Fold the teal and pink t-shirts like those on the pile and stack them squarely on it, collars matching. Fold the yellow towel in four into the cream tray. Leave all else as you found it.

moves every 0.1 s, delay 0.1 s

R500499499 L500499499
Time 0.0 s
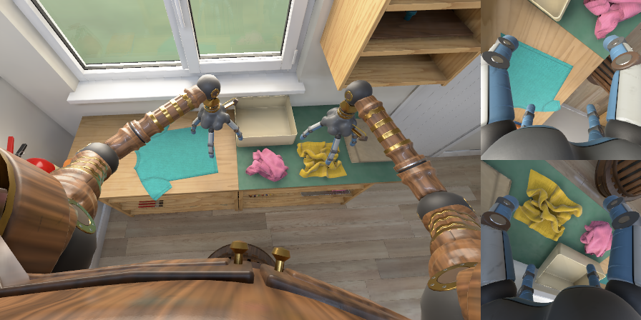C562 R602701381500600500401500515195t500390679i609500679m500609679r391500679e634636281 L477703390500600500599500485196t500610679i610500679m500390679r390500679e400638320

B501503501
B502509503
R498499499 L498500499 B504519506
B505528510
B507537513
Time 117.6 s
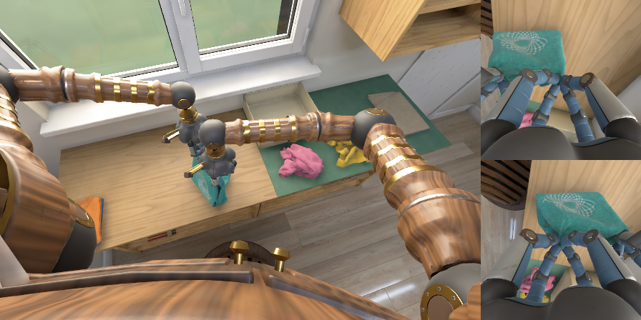C562 R483692337496600505513496599012t500483676i513500672m501515676r492499676e590614330 L463692365504600494401505513001t500511678i518501674m502491678r494500679e372579333

R501500500 L501499500
hold
hold
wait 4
L502499499
hold
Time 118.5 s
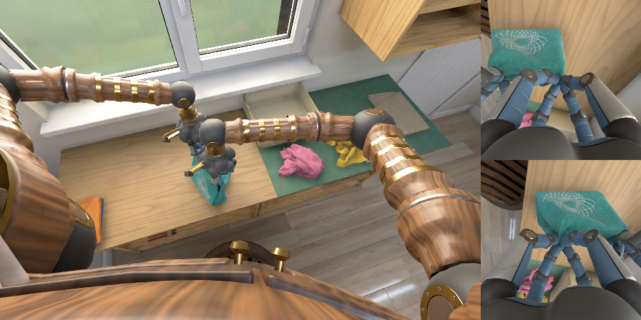C562 R483692338496600505513495599012t500483676i513500672m501515676r492499676e590614330 L463692366504600495401505513001t500511678i518501674m502491678r494500679e372580333

hold
hold
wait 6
R499500501 L498501502
R496502505 L496503505
R494505508 L494504508
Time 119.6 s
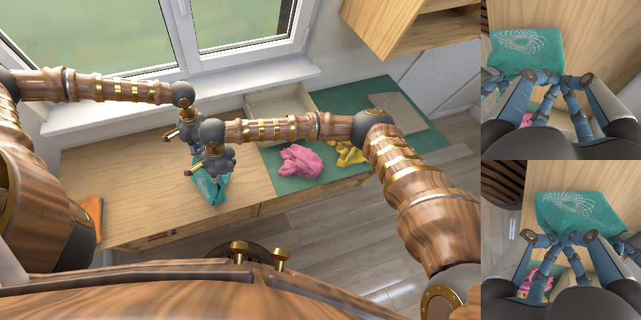C562 R482693339496600505513496599012t500483676i513500672m501515676r492499676e589614330 L462693368504600495401505513001t500511678i518501674m502491678r494500679e372580333

R493506510 L493505510
R492507512 L492507512
R492507514 L491507514
R492507515e489499503 L491507515
R492507515e488498504 L492507515
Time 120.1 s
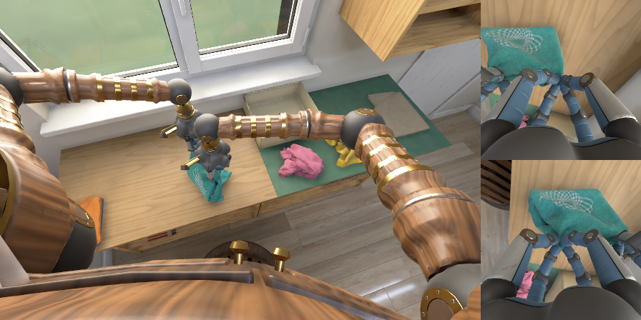C562 R478696346496600505513496599012t500483676i513500672m501515676r492499676e584614331 L458696374505600495401505513001t500511678i518501674m502491678r494500679e372581332

R493507515e488499503 L493507515
R493507515e489500501 L493507515
R493507515e488500501 L493507515
R493507515 L493507515
R494507513 L494506514
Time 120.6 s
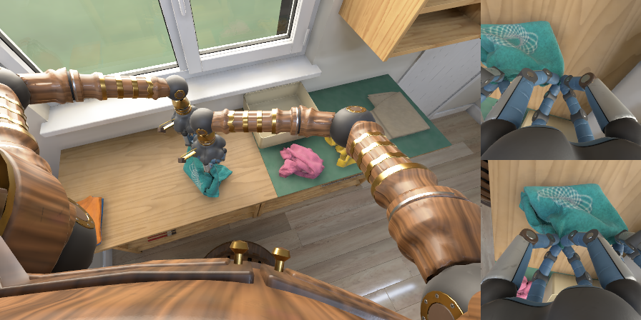C562 R473701356496600505513496599012t500483676i513500672m501515676r492499676e577614332 L453701384505600495401505513001t500511678i518501674m502491678r494500679e374584333

R495506512 L495505512e507504505
R497504510 L496503510e506502505
R498502507 L497502507e505502504
R499501503 L499501503
hold
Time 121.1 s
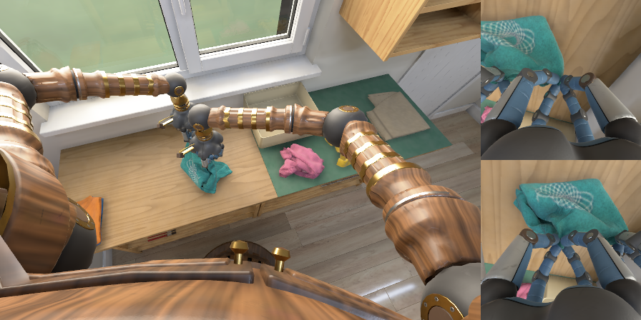C562 R471704361496600505513496599012t500483676i513500672m501515676r492499676e573614332 L451704389504600495401505513001t500511678i518501674m502491678r494500679e375585334

hold
hold
hold
hold
R501499499
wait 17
R505501499 L504500499
R508502499 L508502499
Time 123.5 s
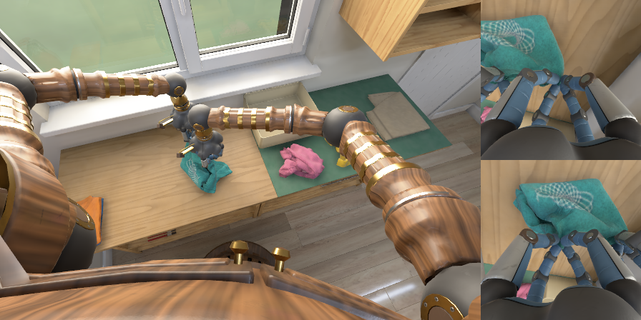C562 R471704361496600505513495599012t500483676i513500672m501515676r492499676e573614332 L451704389504600495401505513001t500511678i518501674m502491678r494500679e375585335

R512504498 L512504499
R514506498 L515506499
R516508499e510502498 L516508499
R517509500 L516509499
R516510500 L516510500
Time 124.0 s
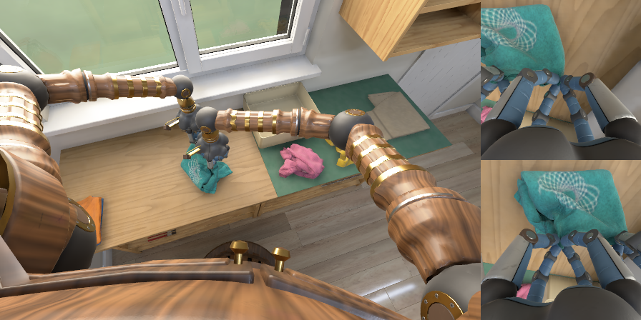C562 R477707361496600505513495599012t500483676i513500672m501515676r492499676e579615331 L457707389504600495401505513001t500511678i518501674m502491678r494500679e380588337

R516510500 L516510500
R515511500 L516510500
R515512500 L514511500e516509508
R515512500 L514512500
R514512501 L514512501
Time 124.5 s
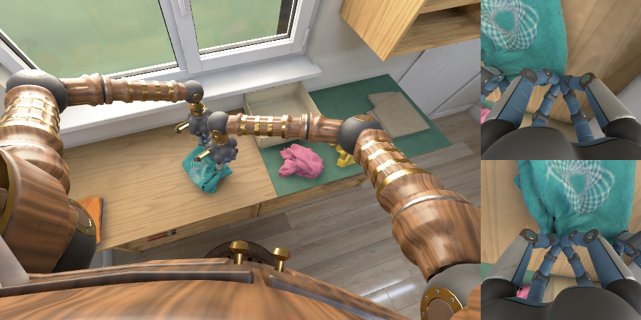C562 R485714362496600505513496599012t500483676i513500672m501515676r492499676e585618328 L465713390504600495401505513001t500511678i518501674m502491678r494500679e387593341

R513512501e505503497 L513512500
R511511500e504502498 L511511500
R509509500e503502498 L508509500
R506507500 L506506500
R504503499 L503502500
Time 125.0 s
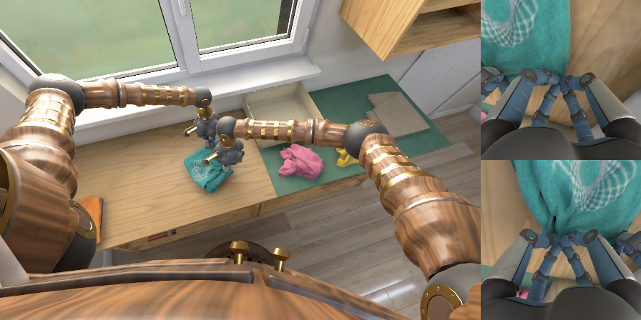C562 R491720362496600505513496599012t500483676i513500672m501515676r492499676e589620326 L471720391504600495401505513001t500511678i518501674m502491678r494500679e393598343

L502500499
hold
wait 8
Lt500477484i476499484r536500470
Lt500485489i482499489m498525481r524500481
Lt500501497i496499499m498502494r497500497
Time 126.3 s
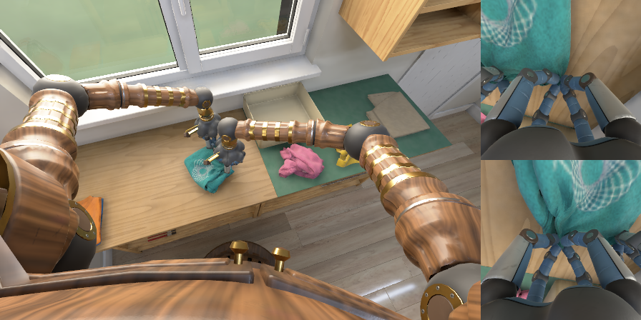C562 R492721363496600505513495599012t500483676i513500672m501515676r492499676e589621326 L472721391504600495401505513002t500512678i518501674m501491678r493501679e394599343

Lt500513501i507499504m499486500r483499500
Lt500514502i509499505m499483501r481499500
Lt500512503i509500505m500483503r483499501
Lt500504501i504500502m500493502r492500501
Li501500500m500499501r498500501
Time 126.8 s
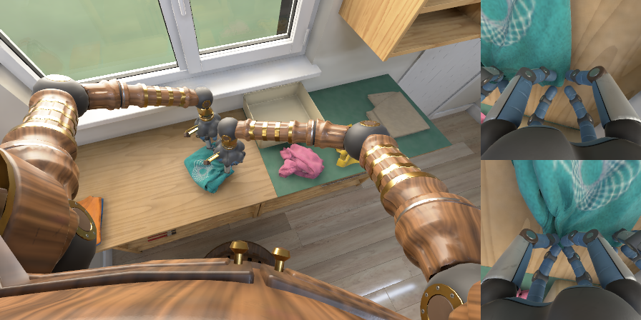C562 R492721363496600505513496599012t500483676i513500672m501515676r492499676e589621326 L472721391504600495401505513035t500527679i526500680m500472679r473500679e394599343

Lt500499499r501500500
hold
Lt500499500
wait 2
L501498499
L501497499
L500495498
L500494498
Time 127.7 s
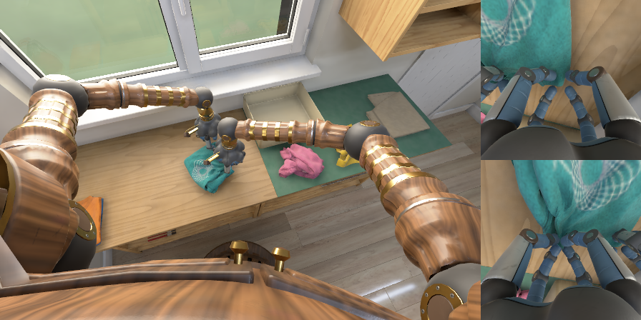C562 R492721363496600505513496599012t500483676i513500672m501515676r492499676e589621326 L472721391504600495401505513032t500526679i526500679m500474679r474500679e393598343

L501493499
L501491499
L501489499
L501488499
L501489499
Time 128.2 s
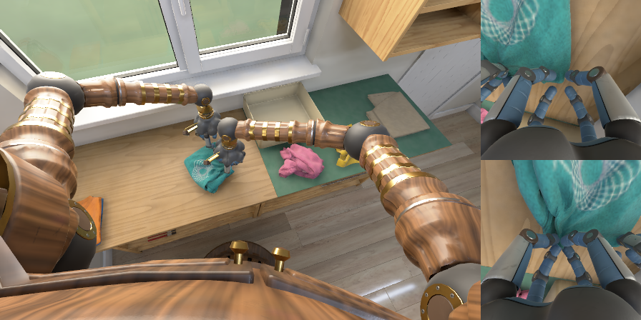C562 R492721363496600505513496599012t500483676i513500672m501515676r492499676e589621326 L472716391504600495401505513032t500526679i526500679m500474679r474500679e392596343

L500490499
L500492499e502495503
L501495499
hold
L501499498
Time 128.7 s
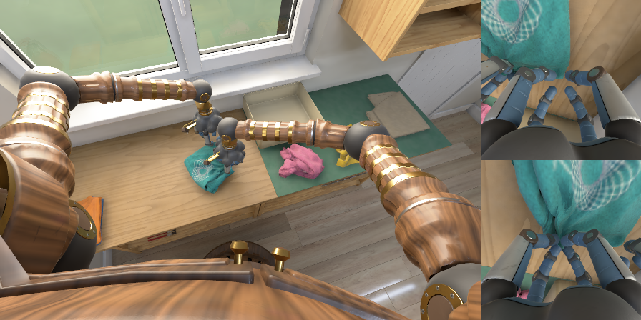C562 R492721363496600505513496599012t500483676i513500672m501515676r492499676e589621326 L472713391504600495401505513032t500526679i526500679m500474679r474500679e391593344

hold
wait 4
L502499499
L505503500
L507507501
L506510501
